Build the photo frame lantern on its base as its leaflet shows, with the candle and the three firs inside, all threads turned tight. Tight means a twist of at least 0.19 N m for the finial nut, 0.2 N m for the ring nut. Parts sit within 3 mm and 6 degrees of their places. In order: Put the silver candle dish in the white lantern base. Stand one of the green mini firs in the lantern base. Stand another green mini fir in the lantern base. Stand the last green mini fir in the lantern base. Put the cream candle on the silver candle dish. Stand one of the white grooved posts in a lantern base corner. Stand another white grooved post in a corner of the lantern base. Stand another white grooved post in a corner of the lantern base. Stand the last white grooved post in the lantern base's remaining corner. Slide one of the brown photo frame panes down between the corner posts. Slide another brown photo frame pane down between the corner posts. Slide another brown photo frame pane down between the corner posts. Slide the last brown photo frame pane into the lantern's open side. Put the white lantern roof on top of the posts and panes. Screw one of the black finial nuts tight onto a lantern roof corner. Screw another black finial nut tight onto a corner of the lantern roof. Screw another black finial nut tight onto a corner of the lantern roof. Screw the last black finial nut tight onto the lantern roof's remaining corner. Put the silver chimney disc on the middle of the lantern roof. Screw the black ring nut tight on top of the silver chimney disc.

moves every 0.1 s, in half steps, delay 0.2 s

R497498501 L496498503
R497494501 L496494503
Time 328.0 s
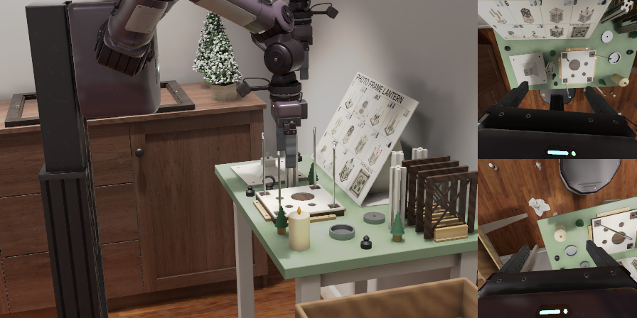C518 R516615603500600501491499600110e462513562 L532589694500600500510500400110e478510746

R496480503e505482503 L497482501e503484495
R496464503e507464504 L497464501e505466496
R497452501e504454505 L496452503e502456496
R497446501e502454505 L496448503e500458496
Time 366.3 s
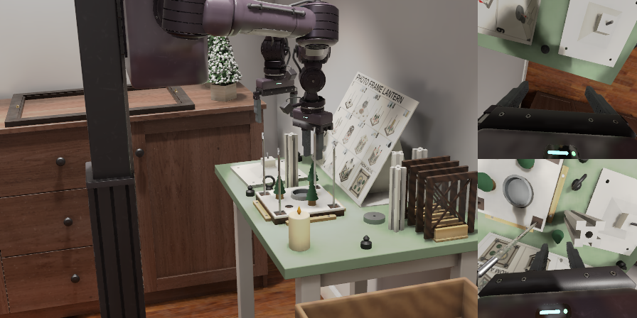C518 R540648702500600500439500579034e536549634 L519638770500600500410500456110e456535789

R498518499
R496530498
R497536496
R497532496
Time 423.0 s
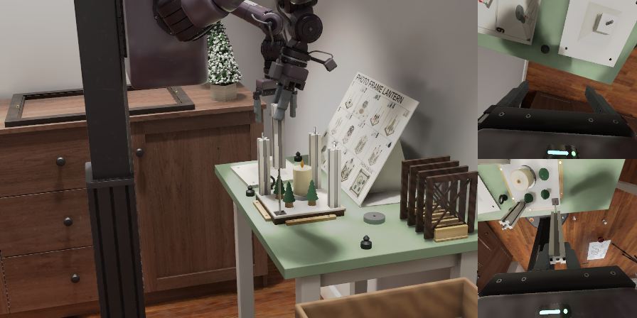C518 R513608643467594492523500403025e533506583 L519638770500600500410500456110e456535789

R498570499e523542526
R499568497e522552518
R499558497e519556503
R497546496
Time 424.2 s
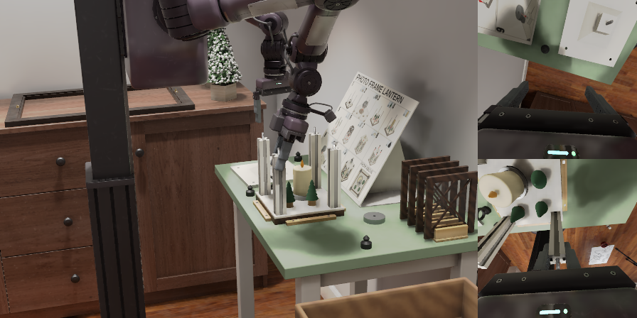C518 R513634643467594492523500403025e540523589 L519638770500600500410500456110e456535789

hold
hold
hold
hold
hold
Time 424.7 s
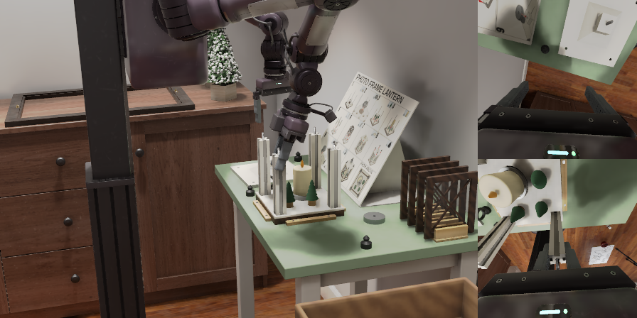C518 R513635643467594492523500403029e540523590 L519638770500600500410500456110e456535789

R496488498
R496472498
R499452497
R499430497
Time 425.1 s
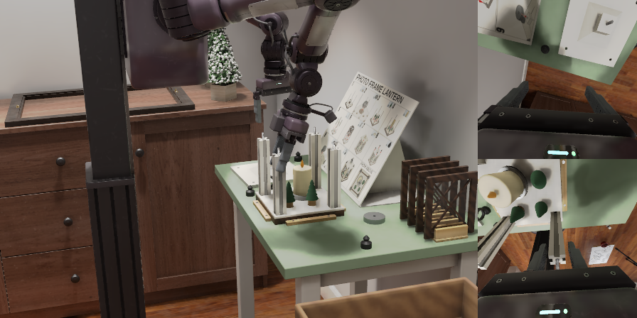C518 R513633643467594492523500403040e539522589 L519638770500600500410500456110e456535789

R508426497
R527442496
R556460496501498498482e489468494
R587474494502498492500e491472500
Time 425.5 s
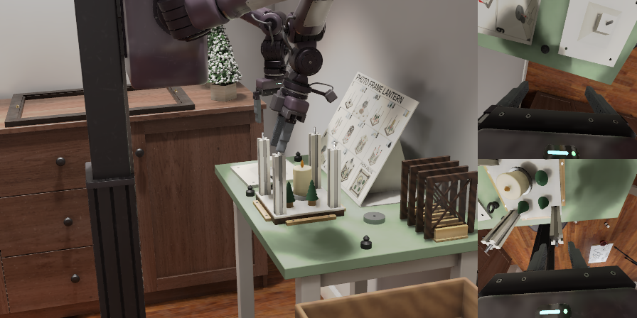C518 R514619643467594492523500403040e536514584 L518638770500600500410500456110e456535789

R603486493503500486500e494480503
R610496492505500482500e497488505
R610500492505500478500e502504501
R610502492506500476500e505518498
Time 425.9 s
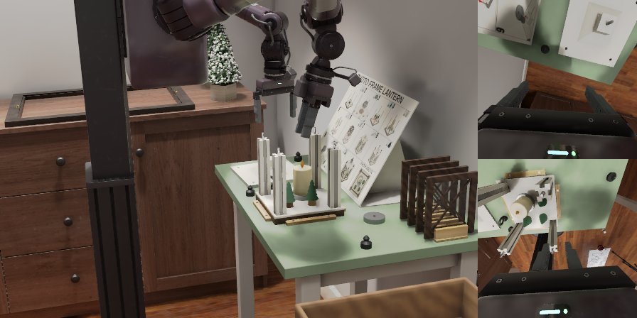C518 R534614643474596494524500403022e534509584 L519638770500600500410500456110e456535789

R609506494505500478500
R609508494504500480500
R609510494503500481500e514526516
R607514493504500484500e517532520
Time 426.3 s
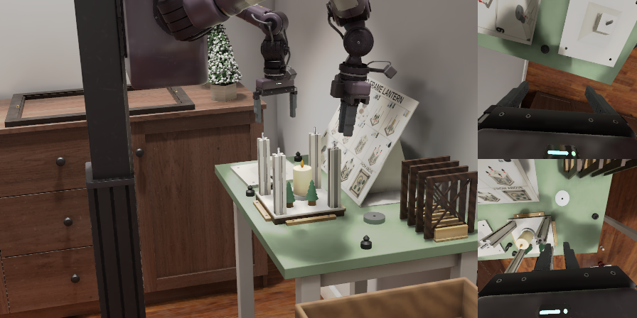C518 R559615642490599498524500403022e535512584 L519638770500600500410500456110e456535789

R605518494503500490500e518530534
R603520493501500494500e522542548
R596526494
R586532496
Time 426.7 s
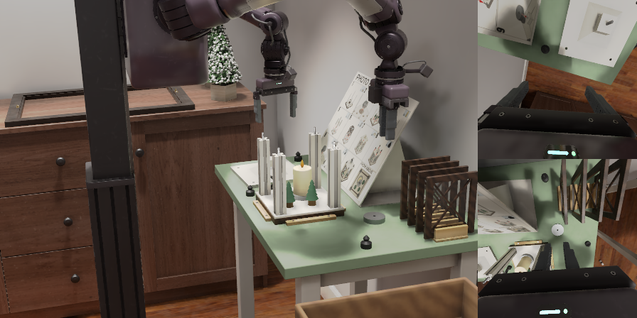C518 R584619641499600500524500403022e539519591 L519638770500600500410500456110e456535789

R563532497e514550559
R530530498e509548534
R508522497e504528522
Re501510514
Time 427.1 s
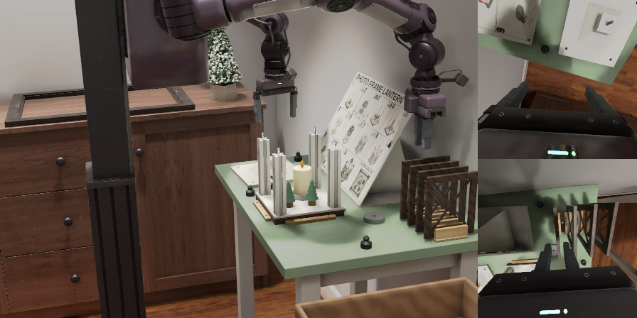C518 R601625640499600500524500403022e542529602 L519639770500600500410500456110e456535789

hold
hold
hold
hold
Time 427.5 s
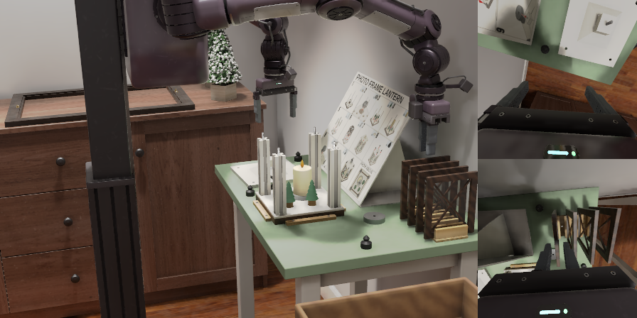C518 R601627640500600500524500403022e542529602 L519638770500600500410500456110e456534789

R496508498
R496516500
R496528500
R498534499
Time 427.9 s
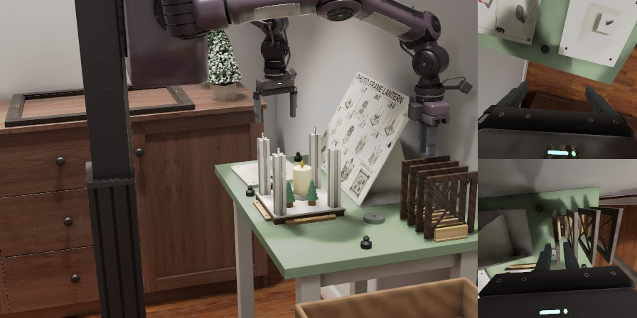C518 R601629641500600500524500403022e542530603 L519638770500600500410500456110e456534789

R497532496
R497520496
hold
R496500498
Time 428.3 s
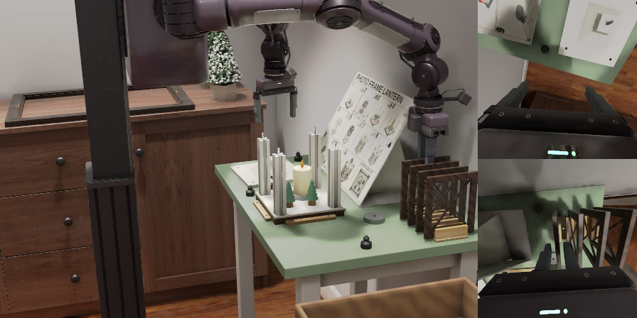C518 R601636641500600500524500403022e542535604 L519638770500600500410500456110e456534789

R496500498500500500478
hold
R497498496
hold
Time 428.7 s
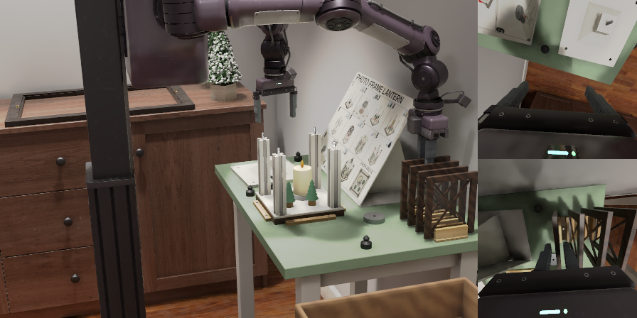C518 R601636641500600500524500403021e542535605 L519638770500600500410500456110e456534789

hold
hold
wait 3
R496482498
R496464498
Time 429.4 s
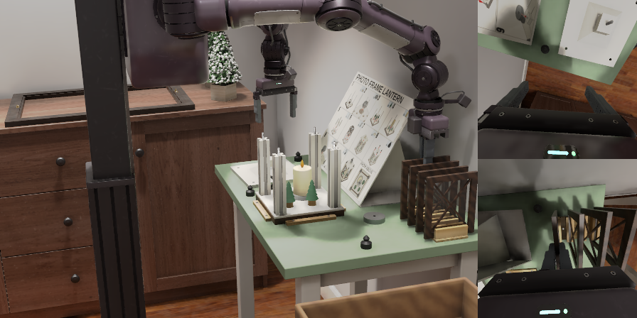C518 R601636641500600500524500403007e542535604 L519638770500600500410500456110e456534789

R491440495500496500500
R482422495500492500500
R463416494500480500500
R441420492500468500500
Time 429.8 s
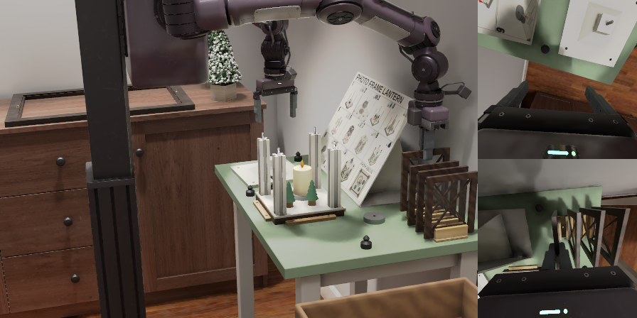C518 R601627641500600500526500403007e542527600 L519638770500600500410500456110e456534789

R429424494499458502500
R421428499501450503500
R418434506501446503500
R417438513499444502500
